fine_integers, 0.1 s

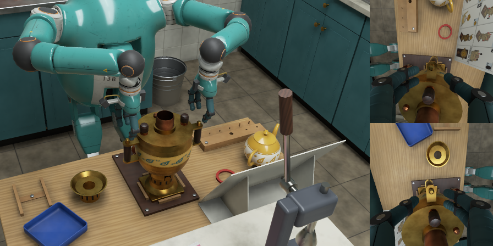R 538 -128 303, -11 0 -99, -99 1 11, 45, tips 0 -32 145, 12 30 147, -12 30 147. L 540 115 299, -12 0 -99, 99 -1 -12, 45, tips 0 32 146, 12 -30 147, -12 -30 147. Base. Camera 1564 -532 1163, -69 40 -60, 45 89 7
53822,-12785,30255,21499,-21792,-1283,4477,0,-3175,14529,1151,3016,14678,-1152,3008,14668,53989,11488,29938,-21679,-21526,1299,4494,0,3191,14553,1152,-3013,14656,-1151,-3014,14663,0,0,0

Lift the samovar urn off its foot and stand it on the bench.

53755,-12711,29155,21483,-21810,-1277,3573,0,-2675,14529,1151,2516,14678,-1151,2508,14668,53915,11556,28839,-21676,-21515,1432,3611,0,2691,14553,1152,-2513,14655,-1151,-2514,14663,-4,14,-1
